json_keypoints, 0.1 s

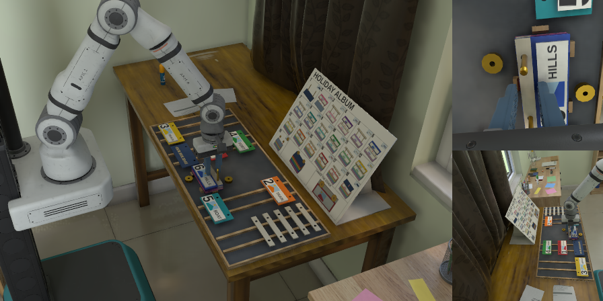R 465 -174 46, 0 0 -100, -100 1 0, 23. Camera -32 -1389 1112, 32 73 -60, 92 -40 1
{"arm": {"points": [465.8, -173.9, 166.0, 486.9, -173.7, 45.9, 444.1, -173.4, 46.0]}}

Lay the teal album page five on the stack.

{"arm": {"points": [465.7, -173.8, 181.7, 507.0, -173.9, 61.7, 424.2, -173.2, 61.8]}}
